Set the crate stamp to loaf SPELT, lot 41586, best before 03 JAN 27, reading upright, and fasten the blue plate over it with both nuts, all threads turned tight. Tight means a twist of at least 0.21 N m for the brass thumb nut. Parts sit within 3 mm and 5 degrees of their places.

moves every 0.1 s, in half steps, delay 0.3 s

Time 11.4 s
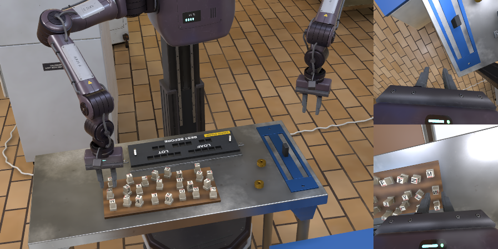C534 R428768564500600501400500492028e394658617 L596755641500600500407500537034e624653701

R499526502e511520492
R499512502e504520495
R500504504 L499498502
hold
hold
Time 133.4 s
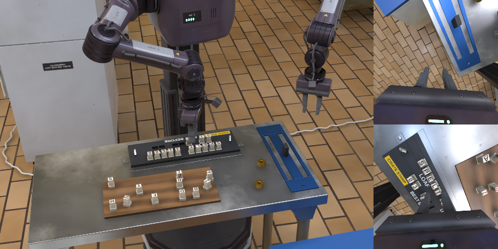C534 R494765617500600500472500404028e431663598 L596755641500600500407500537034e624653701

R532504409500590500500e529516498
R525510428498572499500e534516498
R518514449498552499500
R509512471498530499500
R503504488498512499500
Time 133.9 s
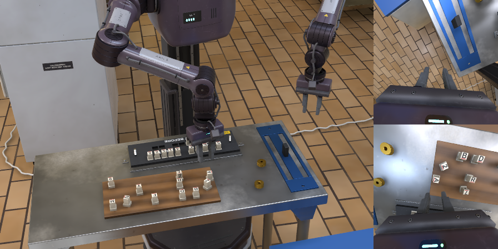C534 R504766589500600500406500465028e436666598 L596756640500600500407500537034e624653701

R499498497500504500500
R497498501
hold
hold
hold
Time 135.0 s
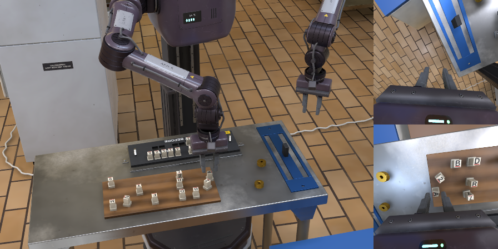C534 R506771583500600500401500484028e441669598 L596756641500600500407500537034e624653701

R497504501
hold
R497498501500500500472
R497498501
hold
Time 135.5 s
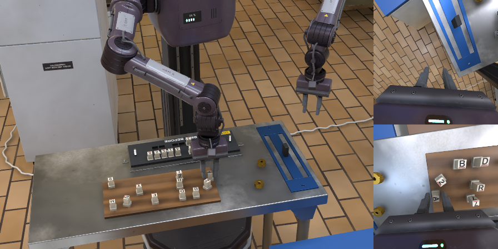C534 R506776583500600500401500483028e442672598 L596756641500600500407500537034e624653701

hold
hold
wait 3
R497488501
R496472503
R496450503
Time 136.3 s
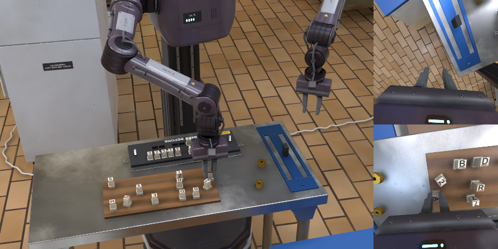C534 R506776583500600500401500483015e442672598 L596756640500600500407500537034e624653701

R494434508501494498500
R486444524500478500500
R478466543500460500500
R464486567500436500500
R451496590500414500500e463482504
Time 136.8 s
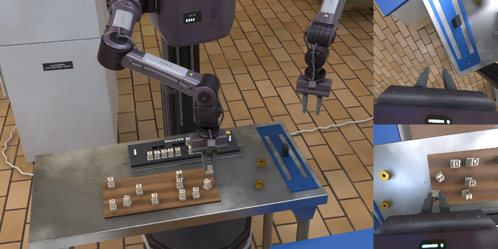C534 R506766583501600500402501482015e439667598 L596756640500600500407500537034e624653701

R447500603500402500500e464482505
R444500609502396501500e471486506
R445500607502398501500e471488504
R449500600500404500500
R457502582500420500500
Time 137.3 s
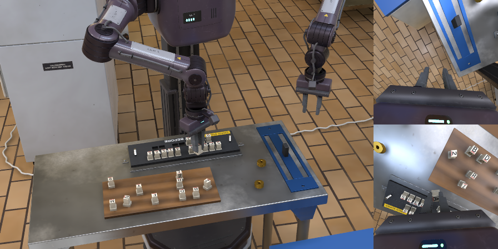C534 R496762603500600499434500425015e429662599 L596756640500600500407500537034e624653701

R468506562500440500500
R479522539500462500500
R488538521502480501500
R494542508
R496536503500498500500
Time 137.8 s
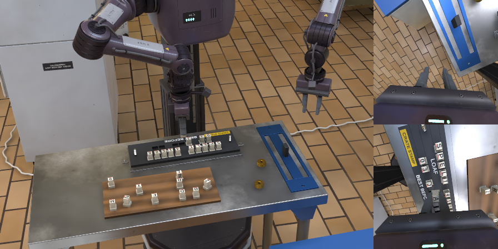C534 R484763628501600500511499401015e424661600 L596755641500600500407500537034e624653701

R499524502
R499512502
hold
hold
hold
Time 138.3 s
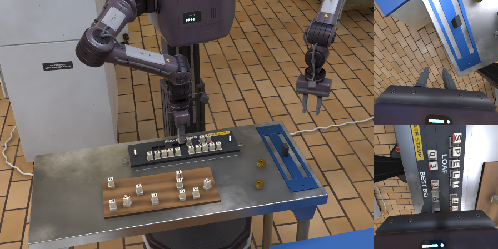C534 R483772630500600500520500402015e425666600 L596756640500600500407500537034e624653701

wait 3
R498502499
R500504500
R499506502
R499508502498502499500
R497508501
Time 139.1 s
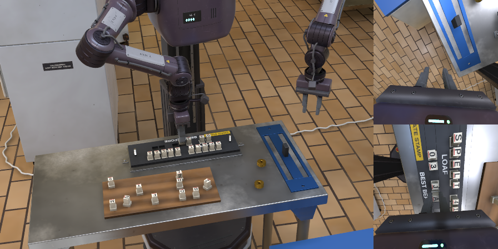C534 R483773630500600500520500402015e425667600 L596756640500600500407500537034e624653701

R497508501500500500500
R497510501
R500510500
R500508500
hold
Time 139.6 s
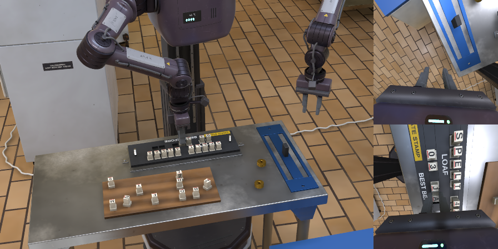C534 R483775630500600500519500402015e426668600 L596755641500600500407500537034e624653701

R497500501
hold
hold
R497500501500500500513
hold
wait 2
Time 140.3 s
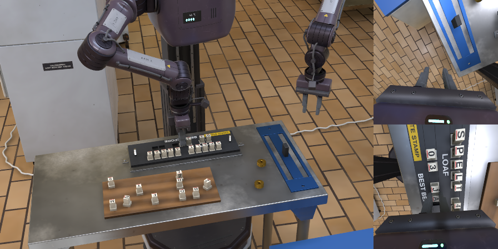C534 R483777630500600500519500402015e426669600 L596756641500600500407500537034e624653701

R497500501
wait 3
R499486502
R497472501
R496454498500504500500
R491444491500510500500e482460500
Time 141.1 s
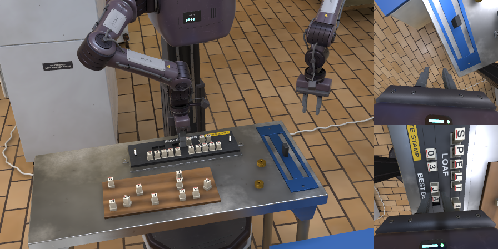C534 R483777630500600500519500402028e426669600 L596756640500600500407500537034e624653701

R481458469500524500500
R468480445500542500500
R454492419500560500500
R443498400500576500500
R437500391500584500500
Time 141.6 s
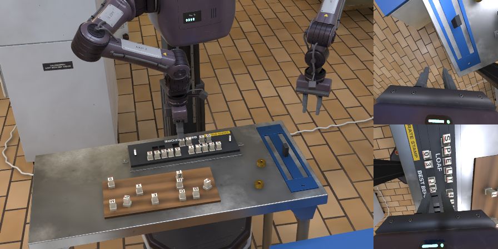C534 R481766627500600500510500400028e421662601 L596756641500600500407500537034e624653701

R436500388500586500500
R438498387500586500500
R438498387500586500500e483498512
R438498387497586501500e497494501
R440498388497586501500
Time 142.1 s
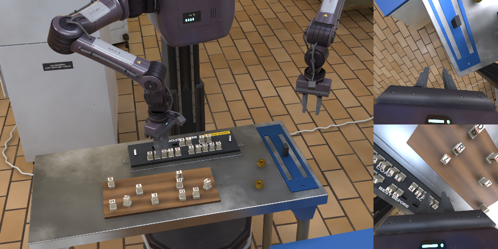C534 R466765599500600500442500419028e402660610 L596755640500600500407500537034e624653701

R443500396500580500500
R449504407500572500500
R460510426498556499500
R471516449497540501500
R482510472499524502500
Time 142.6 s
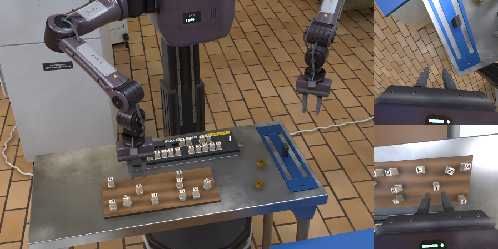C534 R449765568500600500401500487028e400660612 L596755640500600500407500537034e624653701

R494502490500510500500
R498498499
R499498502
hold
hold
